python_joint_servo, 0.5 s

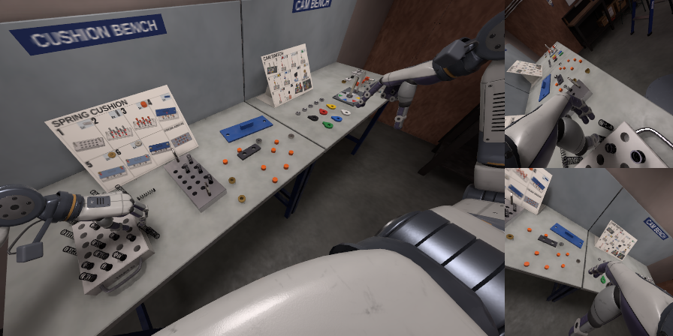R joints -13 69 64 116 83 -106 7, 352 -516 337, 0 0 -100, 100 0 0, 96, tips 15 -12 123, 23 106 124, 6 106 125, -10 41 66, -21 39 60. L joints 43 60 -45 116 94 -71 -40, 438 199 115, 0 0 -100, -13 99 0, 26, tips 14 -26 124, 23 -67 125, 6 -67 125, -10 -40 66, -22 -39 60. Torso joints 720. Base. Camera 120 -32 588, 59 -27 -76, -41 -91 0
right.servo_j([-0.235, 1.208, 1.122, 2.020, 1.451, -1.853, 0.124])
right.gripper.move(0.096)
right.move_thumb(0.015, -0.012, 0.123)
right.move_index(0.023, 0.106, 0.124)
right.move_middle(0.006, 0.106, 0.125)
right.move_ring(-0.010, 0.041, 0.066)
right.move_little(-0.021, 0.039, 0.060)
left.servo_j([0.746, 1.055, -0.784, 2.022, 1.646, -1.245, -0.692])
left.gripper.move(0.026)
left.move_thumb(0.014, -0.026, 0.124)
left.move_index(0.023, -0.067, 0.125)
left.move_middle(0.006, -0.067, 0.125)
left.move_ring(-0.010, -0.040, 0.066)
left.move_little(-0.022, -0.039, 0.060)
torso.move(0.720)
base.move(0.000, 0.000, 0.000)

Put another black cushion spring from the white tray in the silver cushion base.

right.servo_j([-0.236, 1.210, 1.121, 2.019, 1.450, -1.852, 0.124])
right.move_ring(-0.010, 0.041, 0.067)
left.servo_j([0.619, 1.243, -0.730, 2.035, 1.864, -1.300, -1.097])
left.move_thumb(0.015, -0.026, 0.124)
left.move_index(0.023, -0.068, 0.125)
